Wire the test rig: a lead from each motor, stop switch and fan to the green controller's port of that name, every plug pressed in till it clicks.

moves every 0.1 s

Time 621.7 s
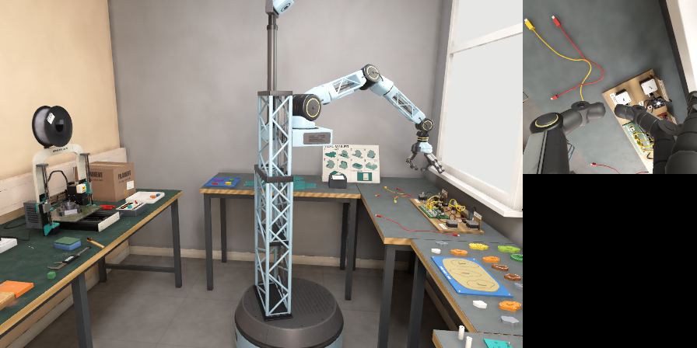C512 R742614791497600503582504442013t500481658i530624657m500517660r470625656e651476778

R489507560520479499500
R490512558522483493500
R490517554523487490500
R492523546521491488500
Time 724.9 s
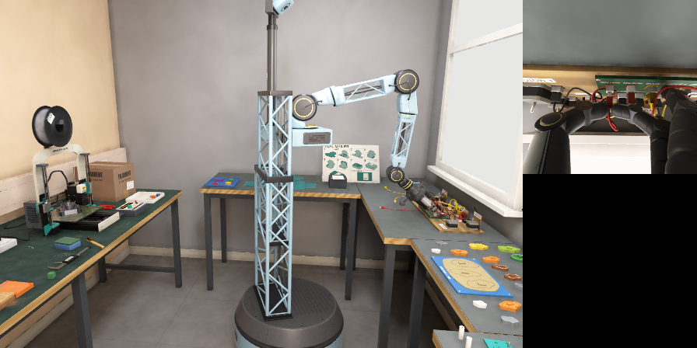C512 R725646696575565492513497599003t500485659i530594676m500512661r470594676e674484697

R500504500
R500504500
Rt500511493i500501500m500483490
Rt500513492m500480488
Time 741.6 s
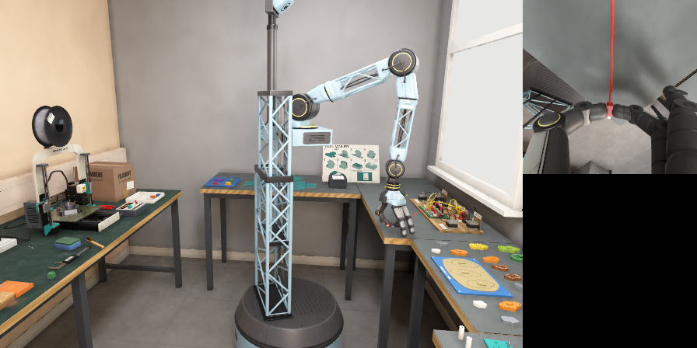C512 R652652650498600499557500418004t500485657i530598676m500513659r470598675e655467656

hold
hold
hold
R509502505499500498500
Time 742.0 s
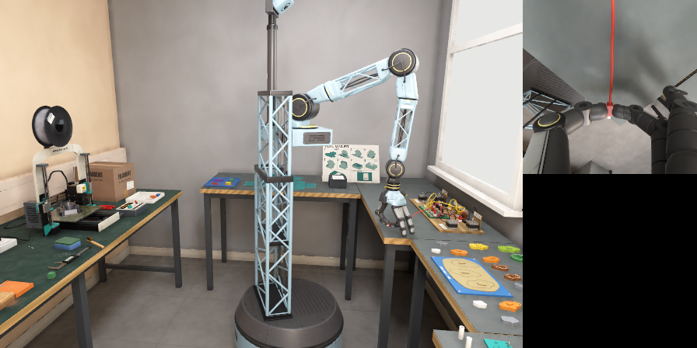C512 R652652650498600499557500418004t500485657i530598676m500513659r470598675e655467655

R517506508498500496500
R514514507498500496500
R506520504t500504498i500500499m500491495r500499500
R501515500499500499500t500501500i500500499m500497499
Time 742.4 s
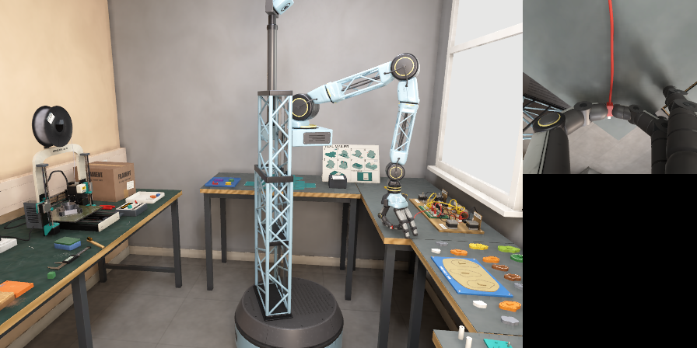C512 R657658653503600497557496418004t500485657i530598675m500513659r470597676e660472659

Rt500499500i500499500m500500501r500501500
Ri500498501m500501500r500501500
Rt500499499i500498501
Rm500501499
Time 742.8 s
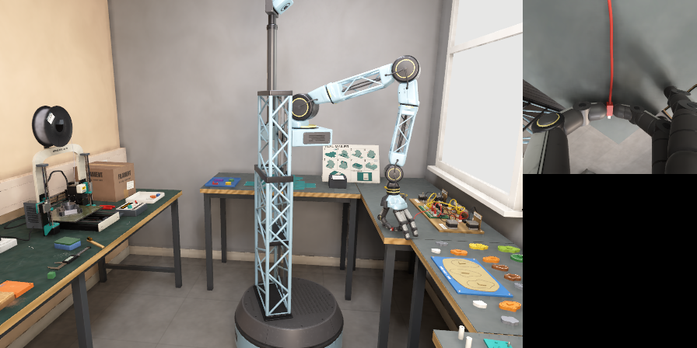C512 R657658653505600495557493418008t500483657i530598674m500514660r470598675e661473662

Rt500497500i500498501m500503499
Rt500492501i500503499m500508500r500509495
Rt500489501i500516491m500510500r500515491
Rt500488502i500518490m500511501r500519487
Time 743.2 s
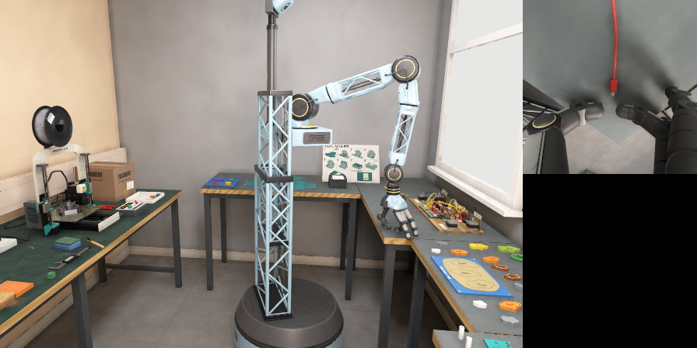C512 R657659653504600495557493418021t500477657i530604672m500521660r470606671e661474661

Rt500491501i500522484m500509500r500516488
Ri500513489r500512491
Rt500496501m500503500r500507494
Rt500498500r500504497
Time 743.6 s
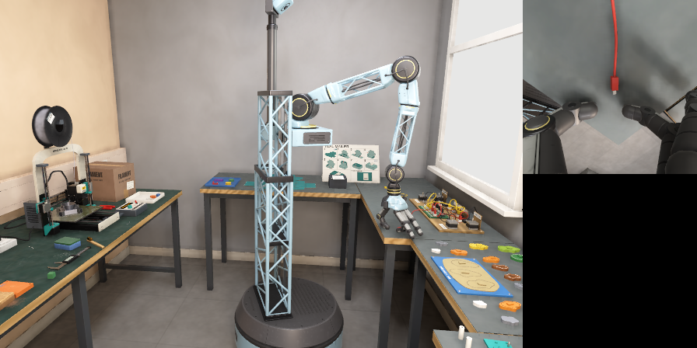C512 R657659653503600496557495418038t500468658i530623658m500530660r470623659e661474660

hold
hold
hold
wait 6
R500495500
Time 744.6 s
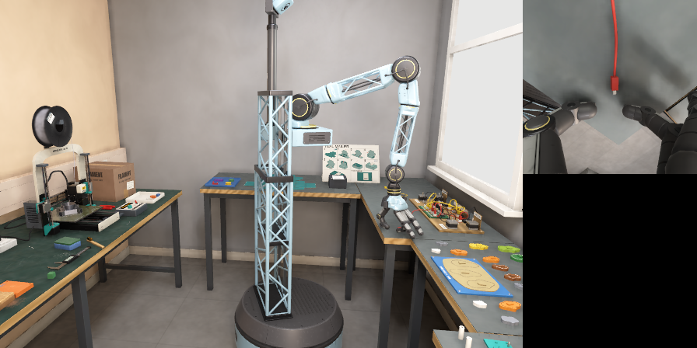C512 R657659653503600496557495418039t500468658i530624657m500530660r470625657e661474660

R500489500
R499482500
R500478500
R500477500
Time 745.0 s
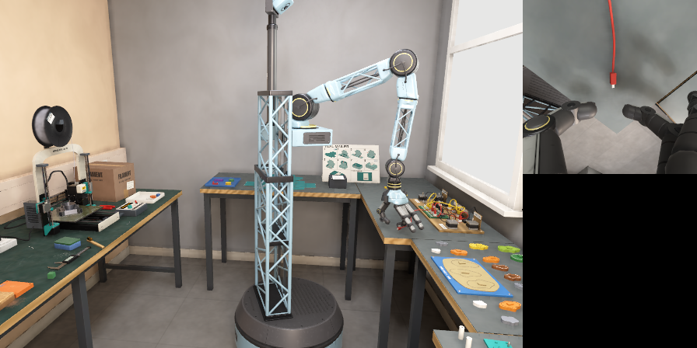C512 R657651652503600496557495418039t500468658i530624657m500530660r470625657e658467661

R500480500
R500488500
hold
hold
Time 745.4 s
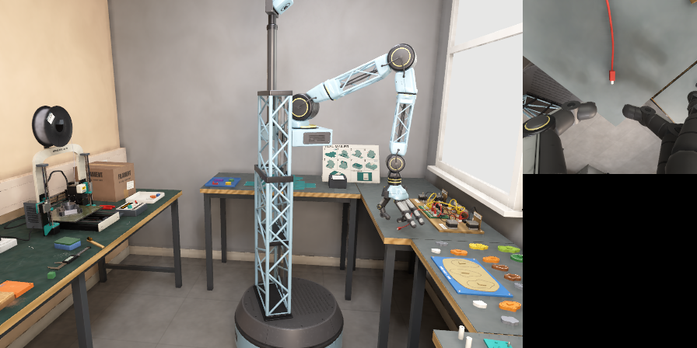C512 R657647652503600496557495418039t500468658i530624657m500530660r470625657e656461661

hold
R509507505500498500500t500503500m500498500
R517516509500497500500t500506500m500495500
R523523512500497501500
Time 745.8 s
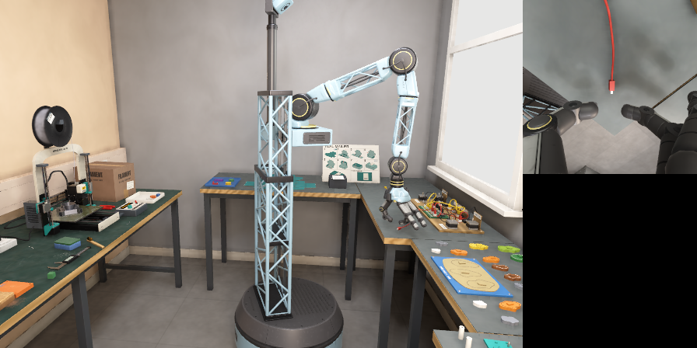C512 R661651655503600496559495420033t500471658i530624657m500527660r470625657e658465663

R523524511500496500500t500504500m500495500
R515522508t500503500m500495500
R506517503m500495500
R501509501t500503500
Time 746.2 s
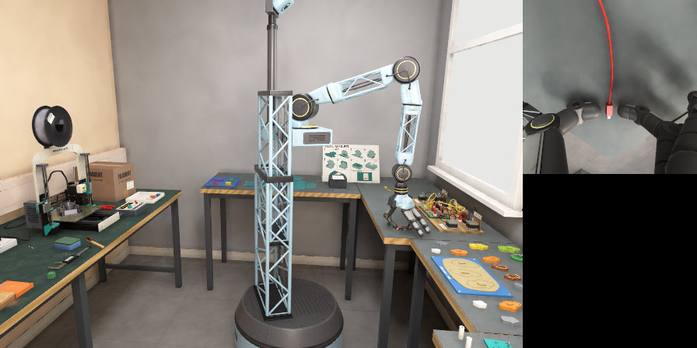C512 R667659658503600496562495422023t500475657i530624657m500521660r470625657e663474666

Rt500503499
R500502500t500503500m500496500
R500502499499500500500t500503500m500495500
Rt500503501
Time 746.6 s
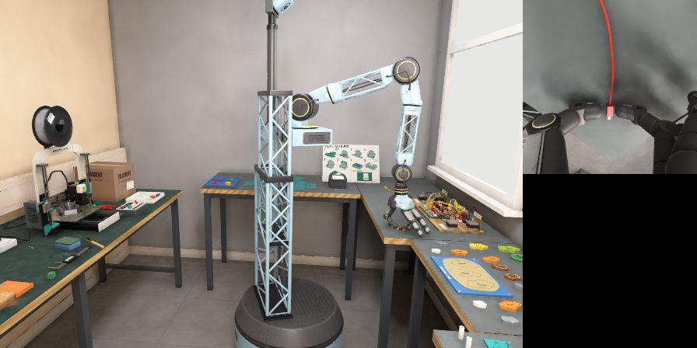C512 R667660658503600496562495422016t500478657i530624657m500517660r470625657e664474667

R500501500t500503501m500495500
Rt500503501m500495500
Rt500503501m500495500
Rt500503501m500495500
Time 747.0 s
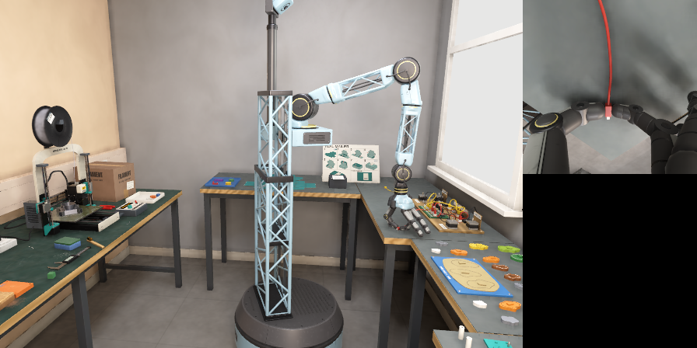C512 R667660658503600496562495422007t500481657i530624657m500512660r470625657e664474667

Rt500499501m500499500
Rt500501499i500498502m500496497r500499501
Rt500504498i500496504m500491495r500495504
Rt500506497i500493506m500489493r500492507
Ri500492506m500490494r500493506
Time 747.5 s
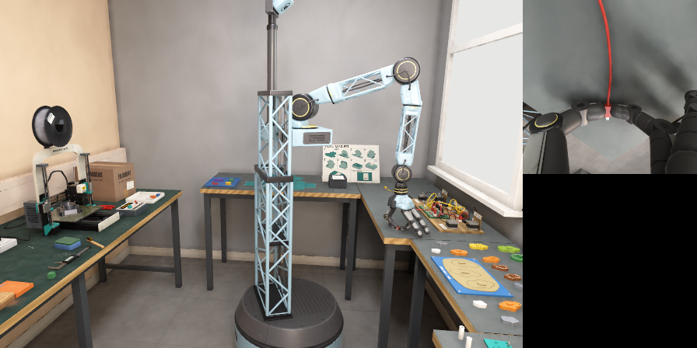C512 R667660658503600496562495422005t500482656i530621660m500510659r470620661e664475667

Rt500507498i500492506m500489495r500492506
Ri500492506m500489495r500491506
Ri500492505r500493505
Ri500492505m500489494r500492505
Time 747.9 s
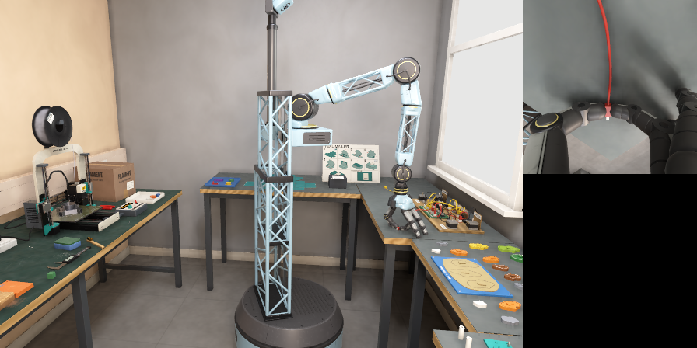C512 R667660658503600495562495422004t500482657i530612667m500510660r470612667e664474668

R499500500i500492505r500492505
R499498500i500492505
R499494500i500492505r500492505
R499489500i500492505r500493504
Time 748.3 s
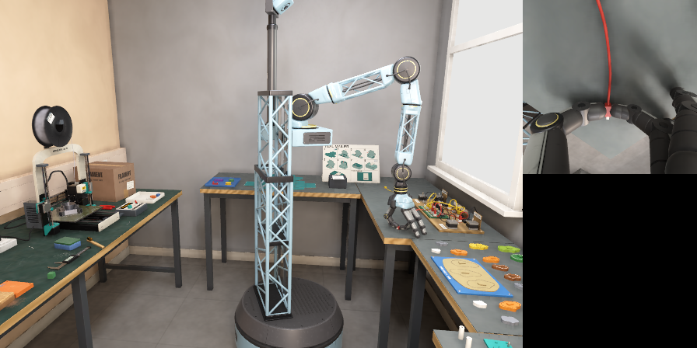C512 R667658658503600495562494422004t500482657i530605671m500510660r470605671e664473668

R499489500i500491504r500495503
R500493500
Ri500495502r500497501
hold
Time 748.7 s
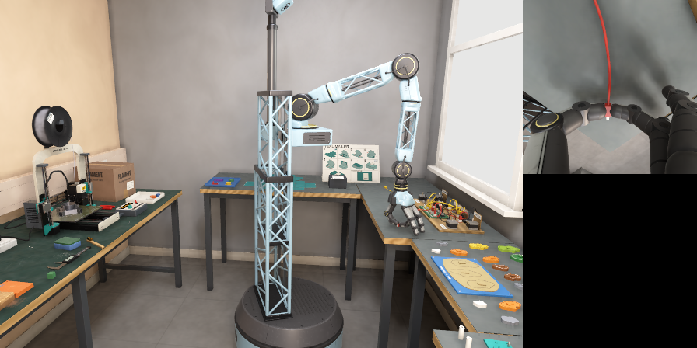C512 R667655658503600495562495422004t500482657i530596675m500510660r470600674e663470668

hold
R494490508501501500500r500497501
R488479517501502500500
R483469524502505500500
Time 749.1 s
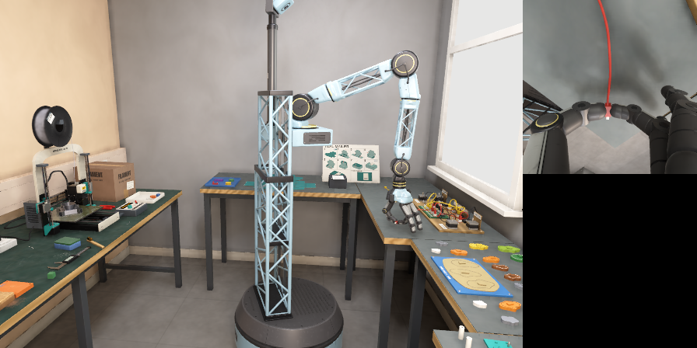C512 R664651661503600496561495421004t500482657i530594676m500510660r470596675e661466669

R481464528503509501500
R481461529504512502500
R483460530504514502500
R485460531503516502500
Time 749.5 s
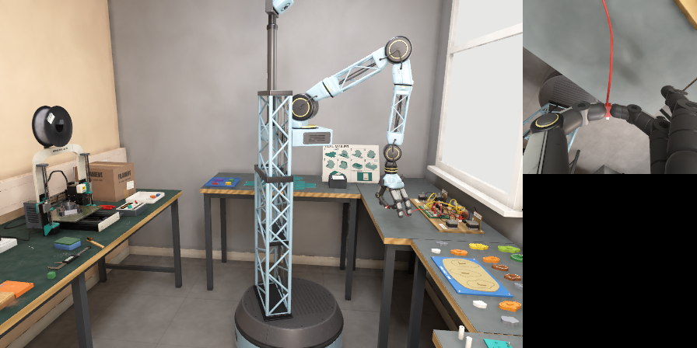C512 R656635673501600500547500412004t500482657i530594676m500510660r470596676e654449674

R486459531501516501500
R487459531500516501500
R488459531499516501500
R489460530498514501500
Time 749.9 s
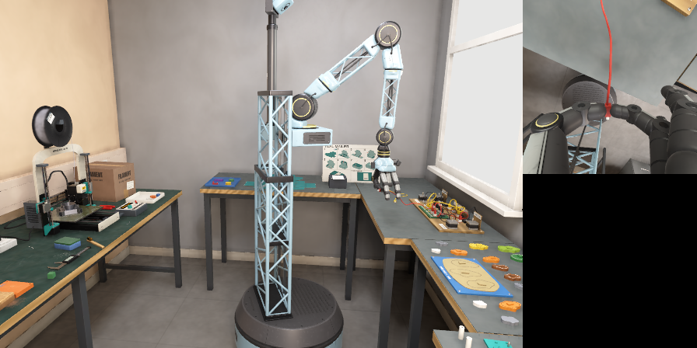C512 R651617686500600500524500403004t500482657i530594676m500510660r470596676e644432687

R490462528497512501500
R491468524497509500500
R493474520498506500500
R495484512499503501500
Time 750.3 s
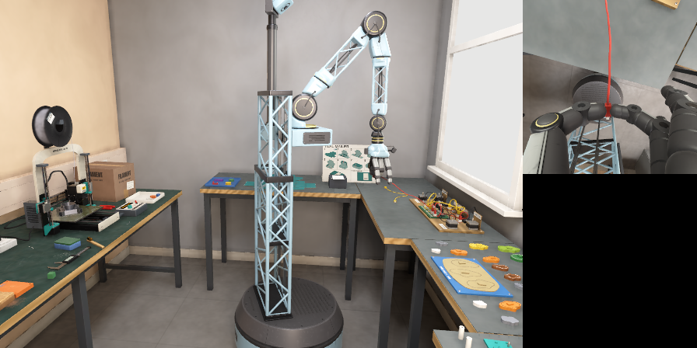C512 R646603697500600496509496401004t500482657i530594676m500510660r470596676e633418706

hold
R500500500
hold
hold
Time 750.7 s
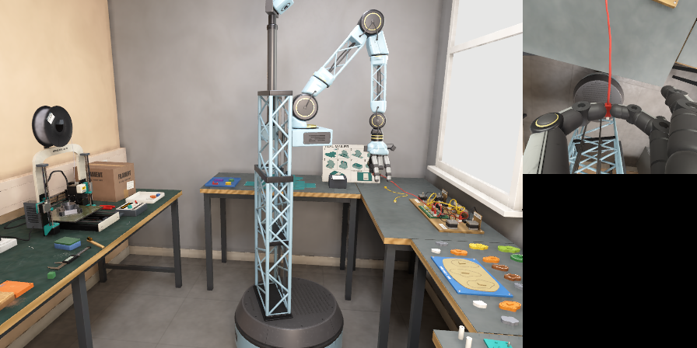C512 R646601698499600495509495400004t500482657i530594676m500510660r470596676e632417709

hold
R499500500499500506500
R498499500499500513500e508507526
R499498502499500518500
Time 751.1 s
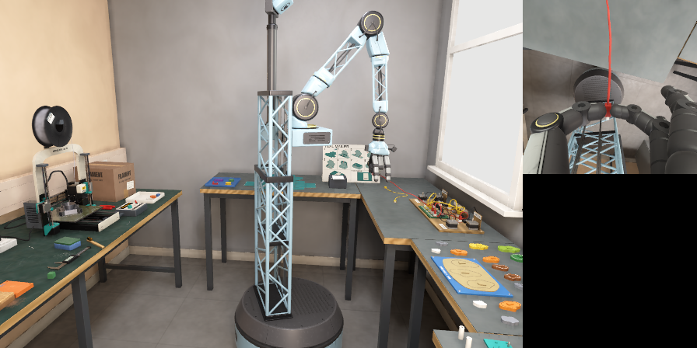C512 R645601698491599495509495401004t500482657i530594676m500510660r470596676e633418714

R498498500498500519500
R498499499498500519500
R498498500499499519500e518519514
R497498500499499513500
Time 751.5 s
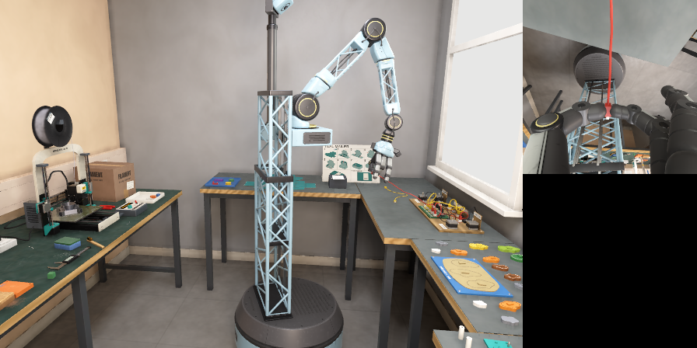C512 R644600698464593492510496401004t500482657i530594676m500510660r470596676e640425723

R495498499
R494497500500500501500
R494497500
R495497499
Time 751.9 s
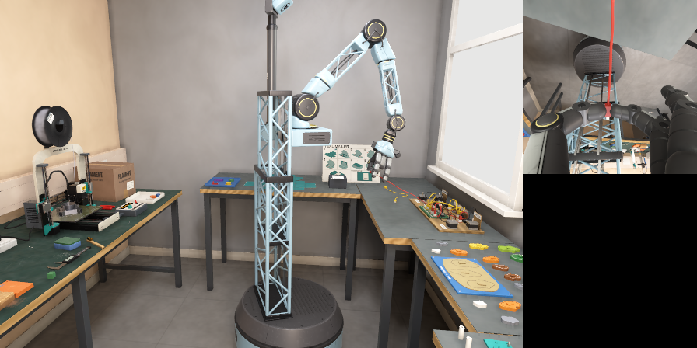C512 R642599698459591492511496401004t500482657i530594676m500510660r470596676e640425724

R495497499
R496497500
R497498500
hold
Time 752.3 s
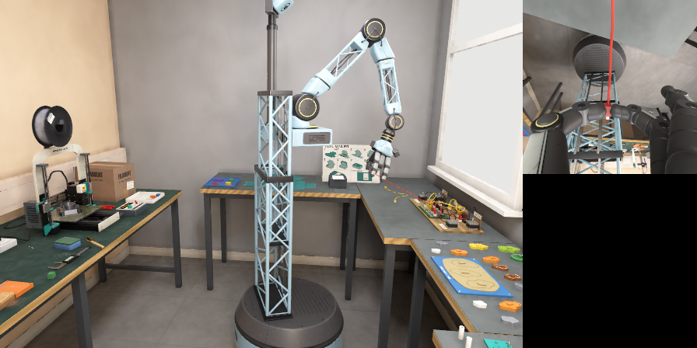C512 R640598697459591492511496401004t500482657i530594676m500510660r470596676e639424724

hold
R500511490499499500500
R502523479497498500500
R505533471492495499500
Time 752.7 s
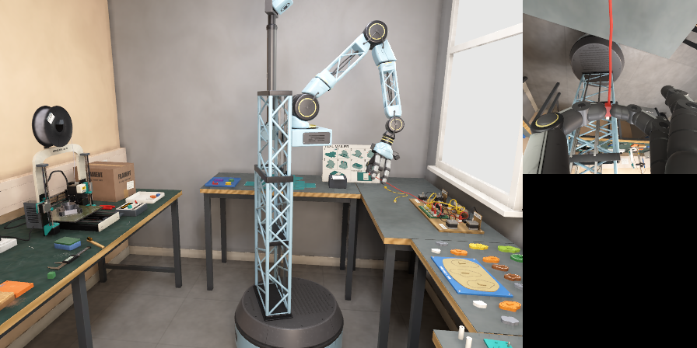C512 R640602693459591490512494401004t500482657i530594676m500510660r470596676e643429724

R505537468489491498500
R505538468488488496500
R507539466489486495500
R510540466494486494500
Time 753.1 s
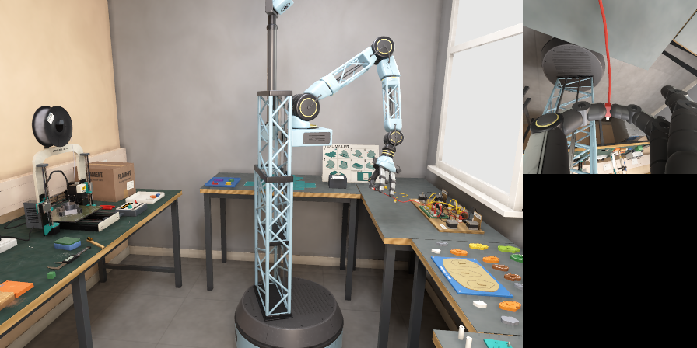C512 R643619678466589470527479406004t500482657i530594676m500510660r470596676e656447735

R511539468499486492500
R510534472504488491500
R509528478507491491500
R510525481508492492500
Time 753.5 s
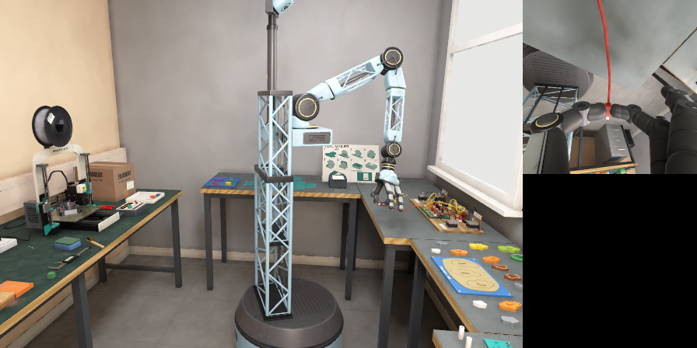C512 R648634667481593470540479411004t500482657i530594676m500510660r470596676e665459723

R509524483509493492500
R509523486510494492500
R509521488510495493500e499508436
R509521489510495493500e497511438
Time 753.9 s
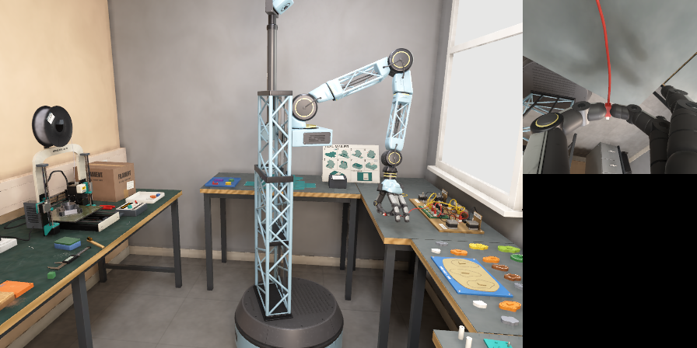C512 R652644661492598481547487413004t500482657i530594676m500510660r470596676e667463698

R511524492510495493500e495514437
R513526494510496493500e492518435
R509518496508497495500e492513453
R504506499e495505479
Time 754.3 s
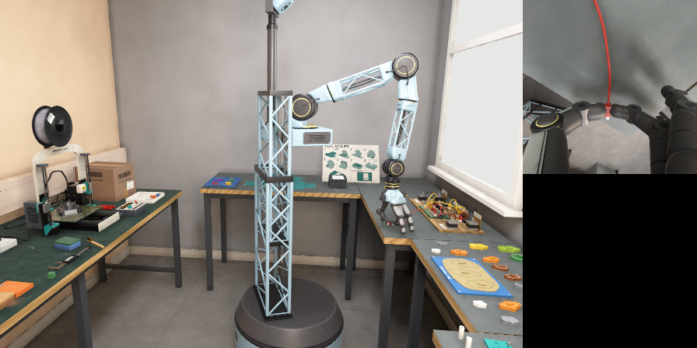C512 R656654658501600494551494414004t500482657i530594676m500510660r470596676e665470675

Re497500493
hold
R500500499
hold
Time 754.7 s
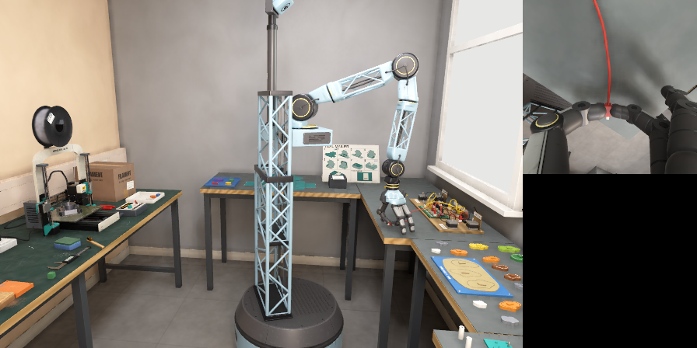C512 R657654659502600495551495414004t500482657i530594676m500510660r470596676e664470673

hold
R501502501
R502505501500500499500
R502510501
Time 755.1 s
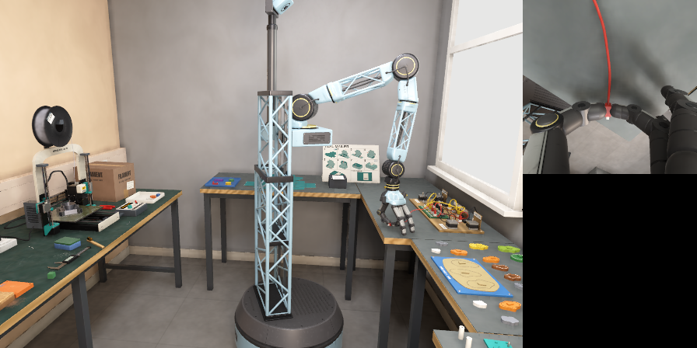C512 R657655659503600495551495414004t500482657i530594676m500510660r470596676e665471673

R501513500t500505498m500492496r500499500
R500510500t500502499m500497498
Rt500499500m500500499r500500501
Rm500500499r500500501
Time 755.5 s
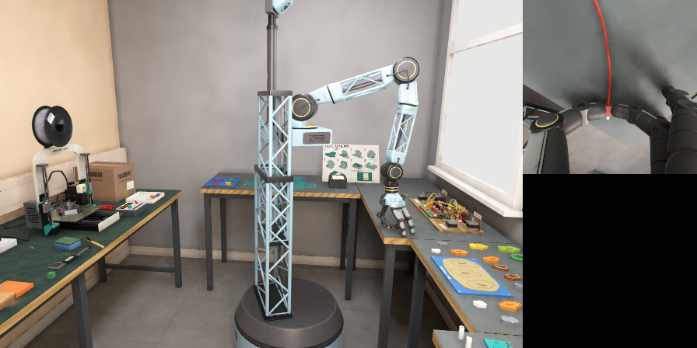C512 R657658659504600494551492415006t500482657i530596676m500511660r470597675e667474677

Rt500499500m500500499r500499501
Rt500499500m500501500r500499500
Rt500497500m500503500
Rt500492500i500509496m500509500r500506497
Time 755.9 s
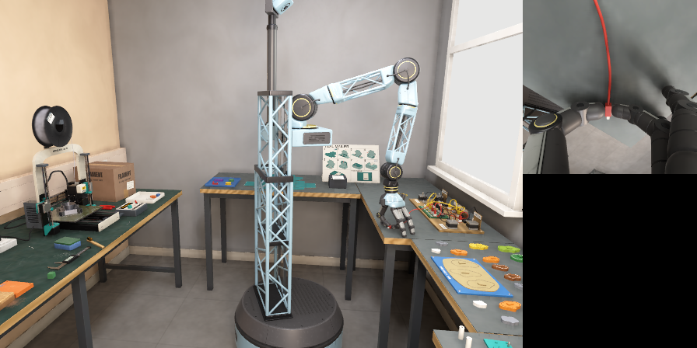C512 R657658659504600493551492415010t500480657i530596676m500513660r470597675e668475678

Rt500490501i500514492m500512500r500514492
Rt500489501i500524485m500513500r500523485
Rt500490502i500517489m500511500r500518488
Ri500514489r500515489
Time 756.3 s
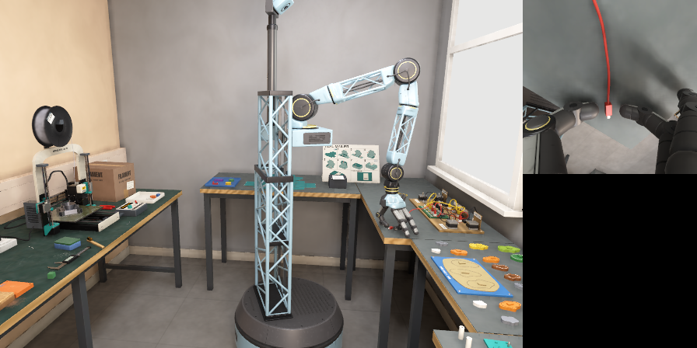C512 R657659659503600495551494414034t500469658i530617663m500527660r470617663e667475675

R500500501t500494502i500507494m500503500
Rr500503497
Rt500496501
Rt500497500
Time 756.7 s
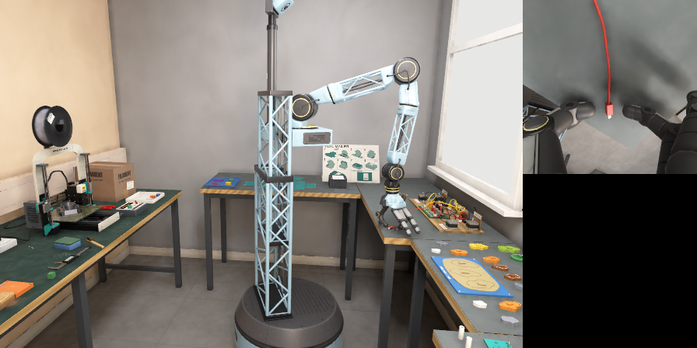C512 R657659659503600495551495414041t500465658i530624657m500530660r470624658e666475673

hold
hold
Rt500499500
hold
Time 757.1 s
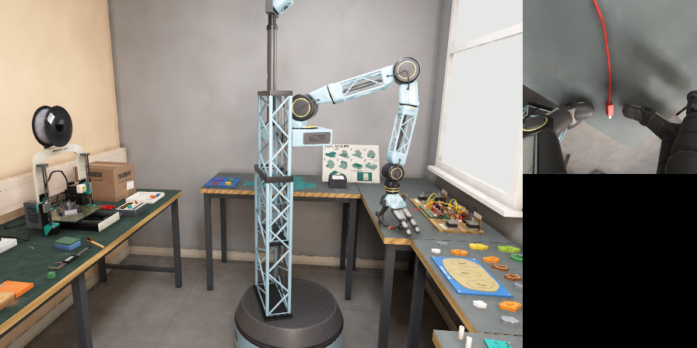C512 R657659659503600495551495414043t500464658i530624657m500530660r470624657e666475673

Rt500500501
Rt500501500
hold
hold
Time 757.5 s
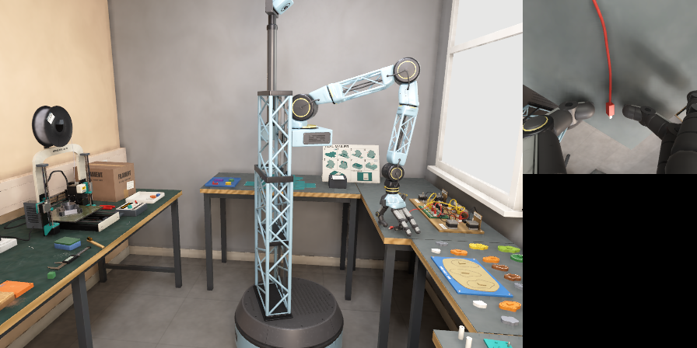C512 R657659659503600495551495414042t500464658i530624657m500530660r470624657e666475673

Rt500501500
hold
Rt500502500
hold
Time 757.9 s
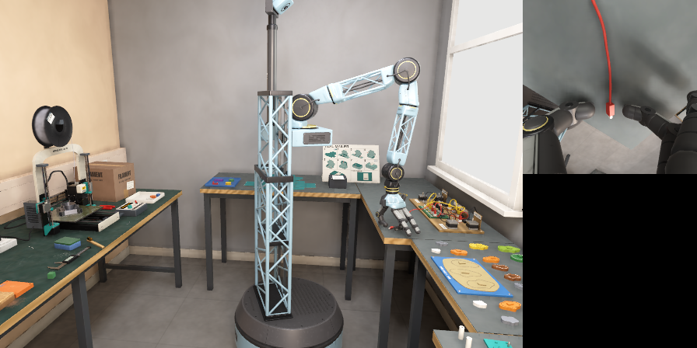C512 R657659659503600495551495414042t500465658i530624657m500530660r470624657e666475673

hold
hold
hold
hold
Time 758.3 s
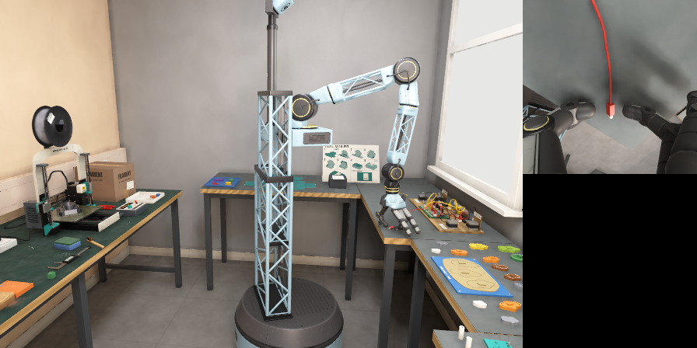C512 R657659659503600495551494414040t500466658i530624657m500530660r470624657e666475674

hold
hold
R500499500t500500501
R500495500
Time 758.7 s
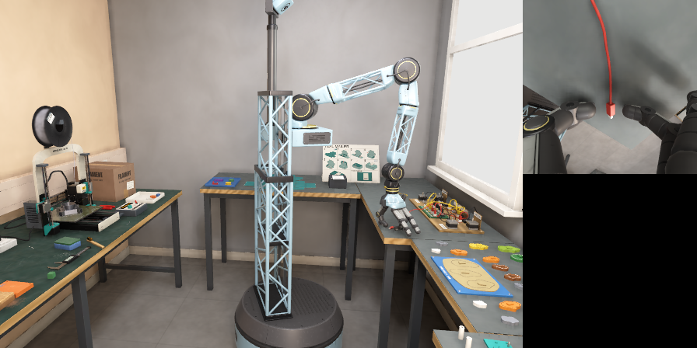C512 R657659659503600495551494414040t500466658i530624657m500530660r470624657e666475674

R500490500
R500483500t500501500
R500478500t500502499
R500476500
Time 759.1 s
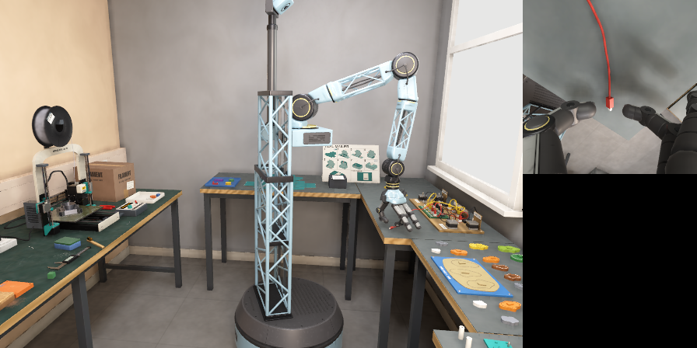C512 R658652659503600495551494414040t500467658i530624657m500530660r470624657e664468674

R499479500
R500488500
hold
hold
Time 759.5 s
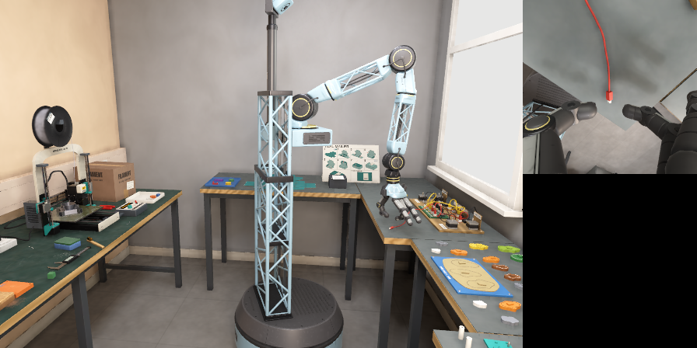C512 R657647659503600495551494414039t500468658i530624657m500530660r470624657e661462673

hold
hold
hold
hold
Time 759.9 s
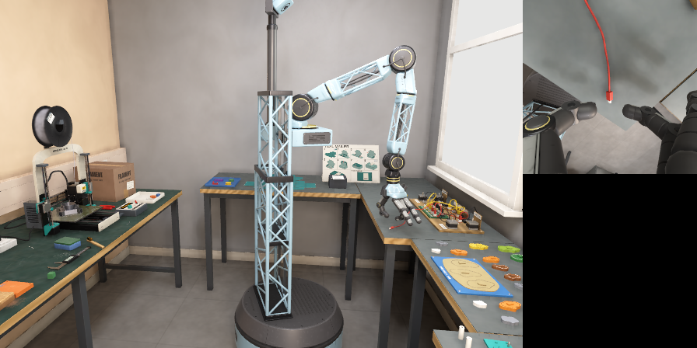C512 R657647659503600495551494414039t500468658i530624657m500530660r470624657e661462673

hold
hold
hold
hold
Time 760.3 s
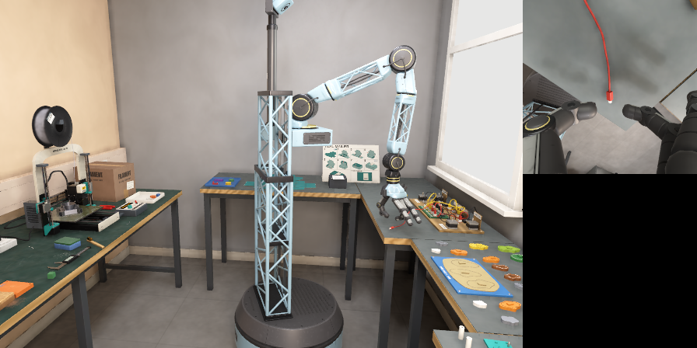C512 R657647659503600495551494414039t500468658i530624657m500530660r470624657e661462673

hold
hold
hold
hold
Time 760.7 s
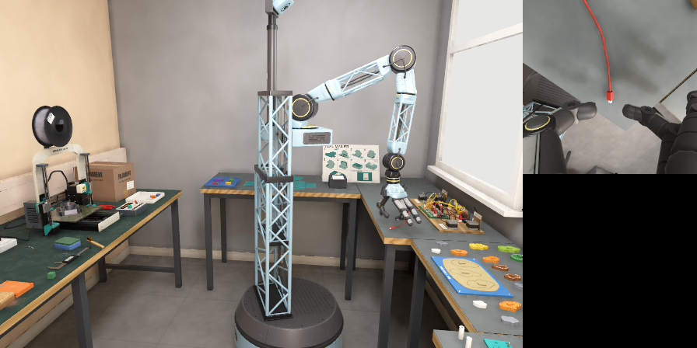C512 R657647659503600495551494414039t500468658i530624657m500530660r470624657e661462673

hold
hold
hold
hold
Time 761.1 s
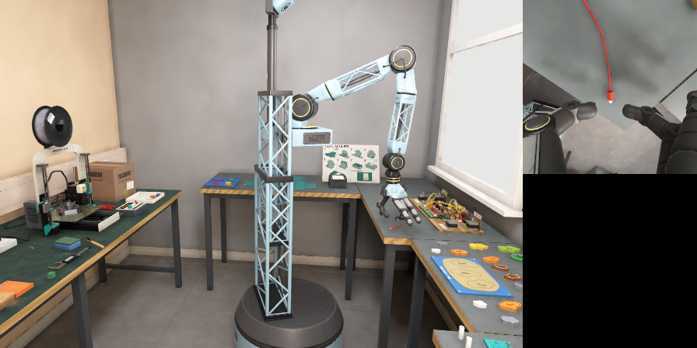C512 R657647659503600495551494414039t500468658i530624657m500530660r470624657e661462673

hold
hold
hold
hold
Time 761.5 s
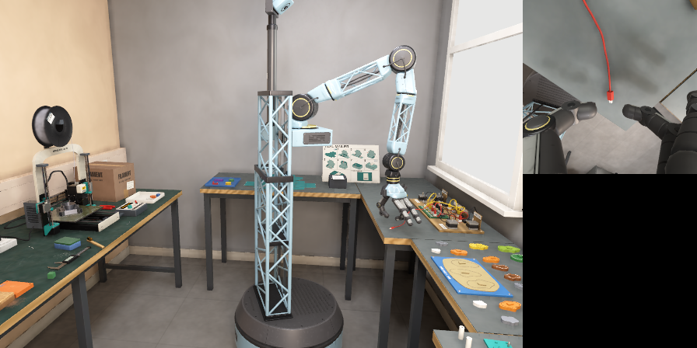C512 R657647659503600495551494414039t500468658i530624657m500530660r470624657e661462673

hold
hold
hold
hold
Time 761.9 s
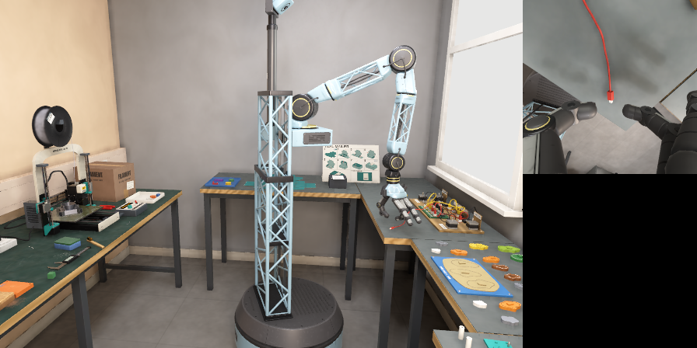C512 R657647659503600495551494414039t500468658i530624657m500530660r470624657e661462673

hold
hold
hold
hold
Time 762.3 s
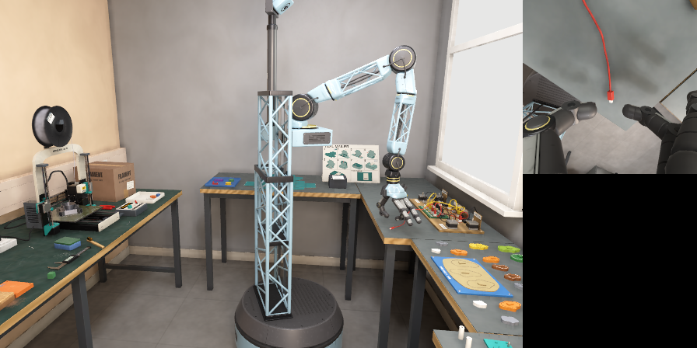C512 R657647659503600495551494414039t500468658i530624657m500530660r470624657e661462673

R500498500501500506500t500502500m500498500
R501496501501499513500t500505500m500495500
R503495500499497519500t500508500m500492500
R504495502497496523500t500511500m500490500
